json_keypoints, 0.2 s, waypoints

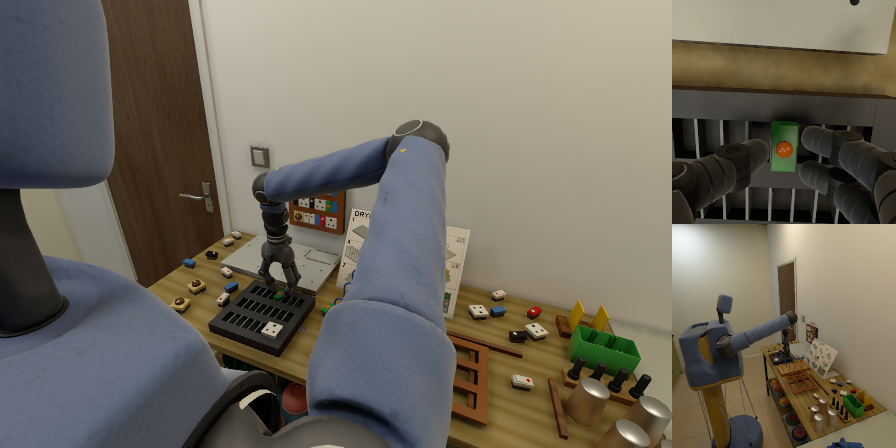R 691 221 72, -2 0 -100, 0 -100 0, 25, tips 0 -24 176, 15 23 178, -15 24 178. Base. Camera -19 -268 738, 82 34 -45, 39 -92 2
{"arm": {"points": [693.3, 221.2, 191.8, 691.5, 243.8, 71.8, 691.5, 199.0, 71.7], "thumb": [0.0, -23.7, 176.2], "index": [15.2, 23.5, 177.7], "middle": [-15.2, 24.0, 177.6]}, "base": [0.0, 0.0, 0.000]}

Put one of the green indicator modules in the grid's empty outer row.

{"arm": {"points": [691.4, 195.8, 206.6, 689.8, 222.1, 87.1, 689.8, 174.0, 86.2], "thumb": [0.0, -26.1, 176.2], "index": [15.2, 24.2, 177.7], "middle": [-15.2, 24.7, 177.5]}}
